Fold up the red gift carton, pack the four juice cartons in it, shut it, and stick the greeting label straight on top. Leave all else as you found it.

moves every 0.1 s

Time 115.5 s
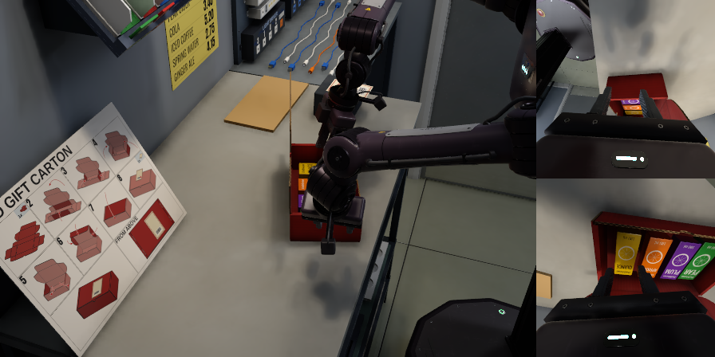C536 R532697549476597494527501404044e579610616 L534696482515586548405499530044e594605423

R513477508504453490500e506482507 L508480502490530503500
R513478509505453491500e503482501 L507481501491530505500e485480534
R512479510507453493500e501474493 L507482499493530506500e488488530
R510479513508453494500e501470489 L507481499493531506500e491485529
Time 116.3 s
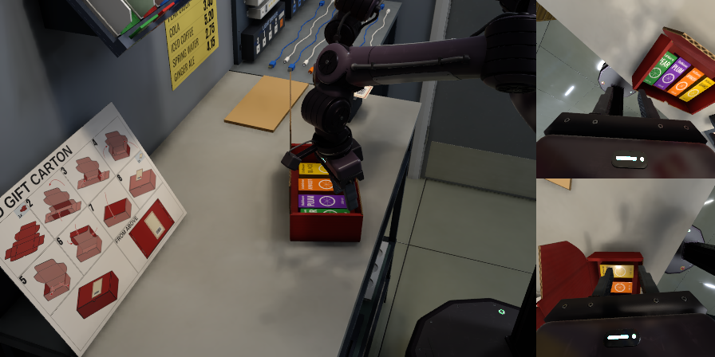C536 R539680563498600506599501516044e584587614 L538679483522597508468499595044e588586444

R503487524510453503500 L503481501497530509500
R501487524510453504500 L501481501498530509500e507484505
R500488524509453506500 L500481502500530509500e508489499
R499488523507454507500e522497527 L495482502501530509500e508489498
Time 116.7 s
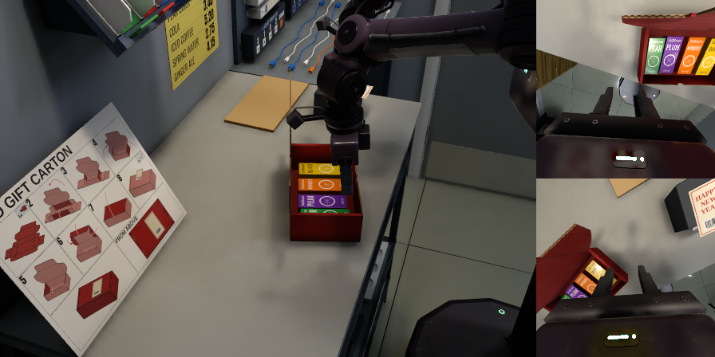C536 R539675574483598513563501578044e591580619 L538671483509600499515500599044e592577445

R499487521505454508500 L489485503503530509500e505494497
R494488519504453510500e530516541 L485489504504530509500e502499495
R488489516502453510500 L483492503504530509500e500504493
R483491511501454510500 L481494502505529508500e499507492
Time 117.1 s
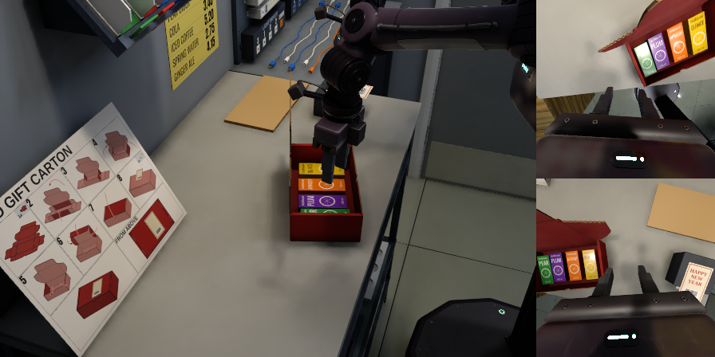C536 R536670581466594500505501600044e605585637 L532667485497600502553500585044e594576442

R479494504499454510500 L480497501506529507500e498508494
R476496498497454509500e514534520 L481499500506529507500e496511493
R476497495495454509500e504534513 L481499501507530506500e495512495
R478499495494454509500e494522503 L481499503509530504500e494509500
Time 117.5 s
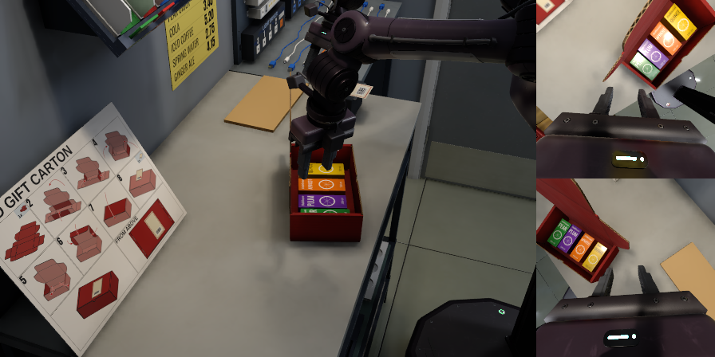C536 R525669582464587465432502574044e613598646 L521666486492598517588499547044e594580438

R479497495493453508500e482507492 L482499503509530504500e492510504
R481497495491453506500 L483499502509530503500e489513508
R482498494491454504500 L484499501509529502500e486513516
R486498495492462503500 L487499501508524502500
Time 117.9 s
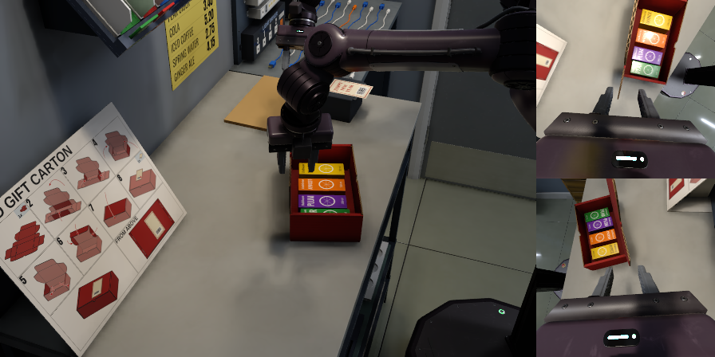C536 R515669580493578438401501512044e600598638 L513666488499595532600499505044e590584442

R493497497495480501500 L494499500504513501500
hold
R505497500500500501500
R504497500
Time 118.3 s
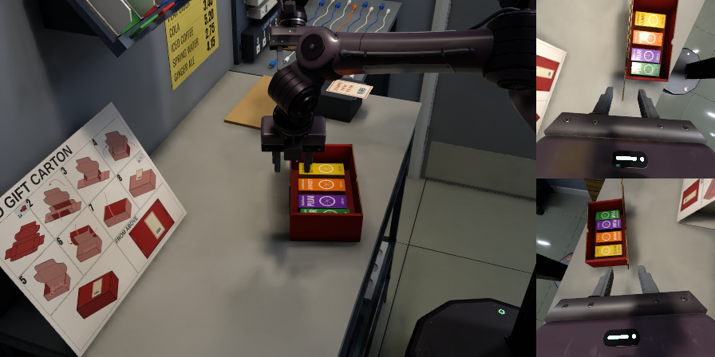C536 R515668580499576435400500502044e594596633 L512665488501594534600500497044e588584444

hold
hold
hold
R501500498 L501501498
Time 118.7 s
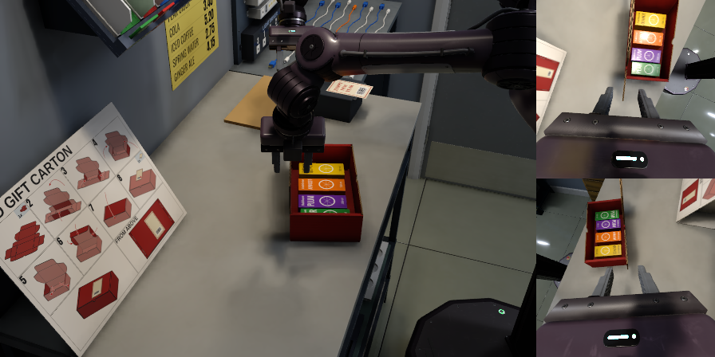C536 R514668580499576436400501502044e594596633 L512665488501594534600500498044e588585444

R502500497 L501501497
L502501497
hold
R501499499
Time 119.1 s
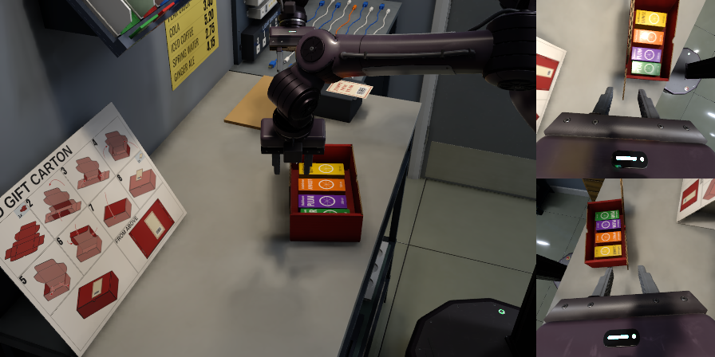C536 R514668579499576436400500502044e594596633 L512666487501594534600500498044e588585444

hold
R501501498 L501501500
R502510489 L502510503
R502522480 L502521507500501501500
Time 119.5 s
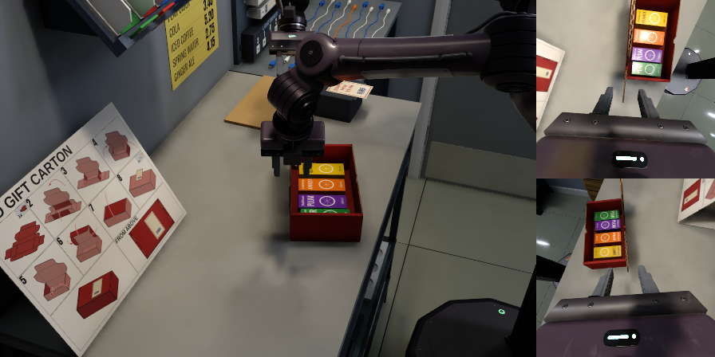C536 R514670577499576435400500502044e593597632 L512668488501594534600500498044e588586444

R501528476 L502527509
R501527476500501501500 L501526510
R502516484 L502516506
R502504495
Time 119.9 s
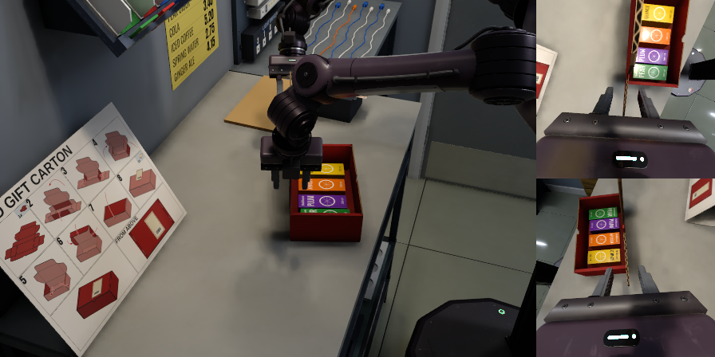C536 R514682568498576436400500503044e591603631 L511679492501594534600500497044e585591445

L503499499
R503498499500500500460 L502499499500500501460
R501499499500500500460 L501500499500500500460
R500499499500500500460 L501500499500500500460
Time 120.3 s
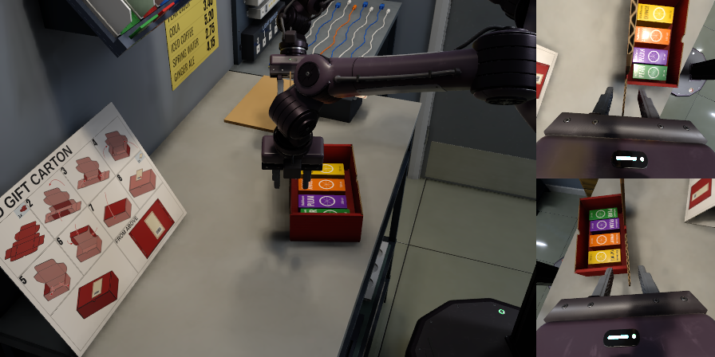C536 R514681568498576435400500503044e591603631 L512678492501594534600501497044e585591445

hold
R502499499
R502499499500500501468 L502498499501500500465
hold
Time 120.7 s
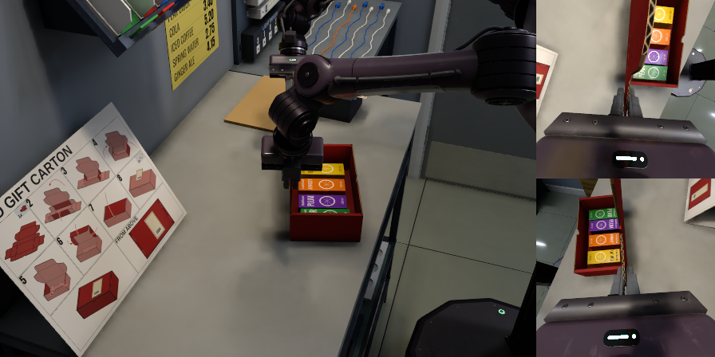C536 R514681568498576435400499503003e591603631 L512678492501594535600501497003e585591444

R502499499 L502500499500500500500
hold
hold
R502499499
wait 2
R506500498500513500500 L504500499500486500500
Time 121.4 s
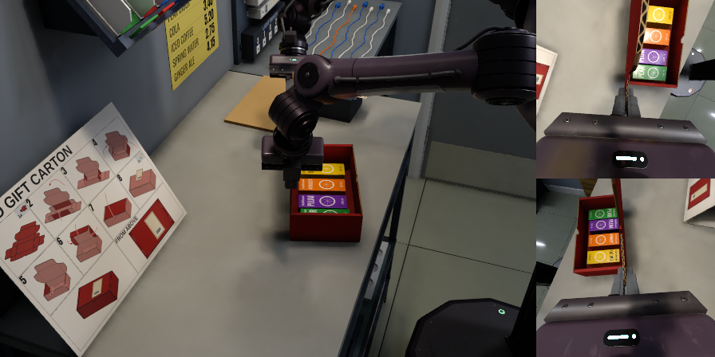C536 R514681568497576435400499503002e591603631 L512678492501594535600501496002e585591444

R511500497500526500500 L507500499500473501500
R514500496500530501500 L509500500500469501500
R513499495499531501500 L509500501501469501500
R511500494499531501500 L508500502501469502500
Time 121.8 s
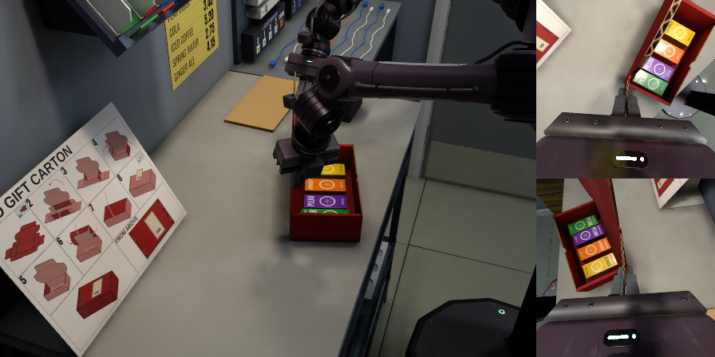C536 R518681568473576441408498540002e605608644 L514678492487594532594502534002e590593433

R510500493499531501500 L507500502501469502500
R510500491499531502500 L507500503502469502500
R509501491498530503500e496501498 L507501503502469503500
R509501490498529503500e488498493 L508501504502469503500
